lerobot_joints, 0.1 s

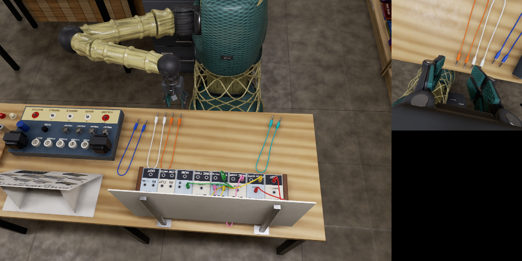R joints 118 60 85 133 111 94 78, 511 -208 1028, 3 0 -100, -9 -100 -1, 61. Torso joints 527. Base. Camera 1233 19 2160, -46 -10 -88, -8 99 -7
{"j1.pos": 117.8, "j2.pos": 59.9, "j3.pos": 84.7, "j4.pos": 132.5, "j5.pos": 111.2, "j6.pos": 93.8, "j7.pos": 77.6, "grip.pos": 55, "t1.pos": 526.8, "forward.pos": 0.0, "left.pos": 0.0, "turn_left.pos": 0.0}

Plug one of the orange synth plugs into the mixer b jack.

{"j1.pos": 114.5, "j2.pos": 60.9, "j3.pos": 82.4, "j4.pos": 133.3, "j5.pos": 108.5, "j6.pos": 92.1, "j7.pos": 77.0, "grip.pos": 55, "t1.pos": 526.9, "forward.pos": 0.0, "left.pos": 0.0, "turn_left.pos": 0.0}
